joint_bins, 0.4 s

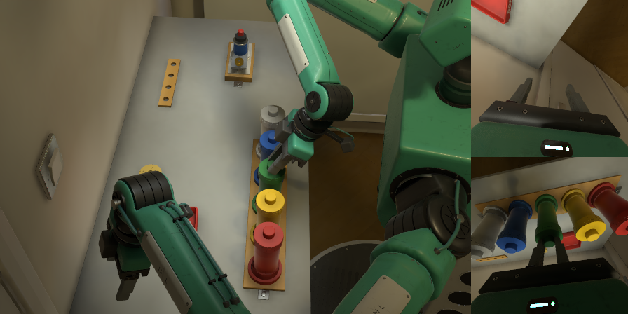R joints 111 8 -95 132 -100 85 -64, 367 49 165, 44 9 -90, -18 98 1, 22. L joints 118 65 -108 111 84 -89 77, 576 404 211, 28 18 -94, -56 83 0, 71. Torso joints 543. Camera 267 815 1085, 15 -63 -76, -97 -24 1

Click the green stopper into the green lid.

127 128 128 127 129 128 127 81 128 128 128 128 128 128 128 165 128
